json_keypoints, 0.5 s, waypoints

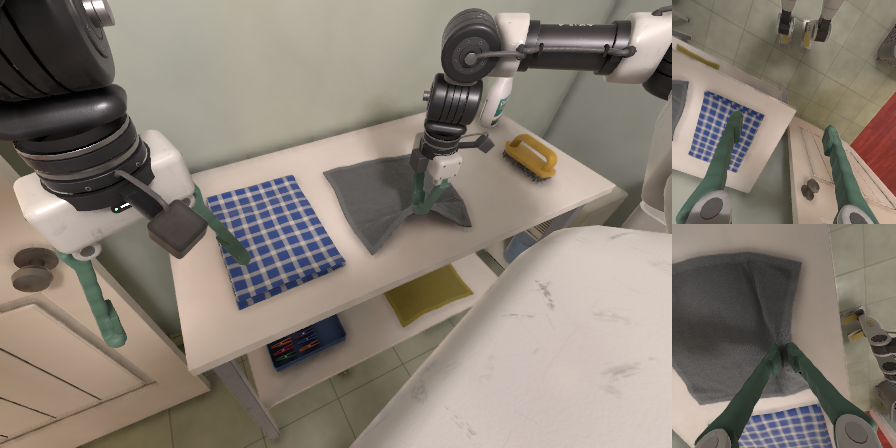R 434 -536 914, 3 0 -100, -91 42 -3, 4. L 430 -56 1118, 0 0 -100, 0 100 0, 124. Camera 184 -54 1418, 49 -46 -74, -68 -73 0
{"right": {"points": [430.0, -535.8, 1034.3, 444.5, -541.1, 914.8, 423.1, -531.3, 914.0]}, "left": {"points": [429.7, -56.2, 1238.0, 429.6, 15.8, 1118.0, 429.6, -128.2, 1118.0]}}

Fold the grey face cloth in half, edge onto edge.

{"right": {"points": [498.2, -564.6, 1081.4, 511.1, -570.2, 961.6, 489.7, -560.6, 961.2]}, "left": {"points": [429.9, -56.0, 1237.7, 429.7, 16.0, 1117.7, 429.8, -128.0, 1117.7]}}
